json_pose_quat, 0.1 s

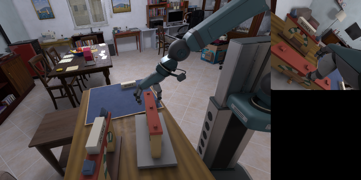R 74 -523 240, -2 -1 -100, 2 -100 1, 63, tips 15 7 124, 22 86 126, 4 85 125. Base. Camera 534 -535 589, -84 -8 -53, -3 100 -9
{"arm": {"position": [0.074, -0.523, 0.240], "rotation": [0.006, 1.000, 0.011, -0.009], "gripper": 0.063, "thumb": [0.015, 0.007, 0.124], "index": [0.022, 0.086, 0.126], "middle": [0.004, 0.085, 0.125]}, "base": [0.000, 0.000, 0.000]}

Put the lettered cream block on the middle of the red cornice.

{"arm": {"position": [0.060, -0.551, 0.251], "rotation": [0.020, 0.998, -0.046, 0.023], "thumb": [0.015, 0.008, 0.125], "index": [0.022, 0.087, 0.126], "middle": [0.004, 0.086, 0.125]}}
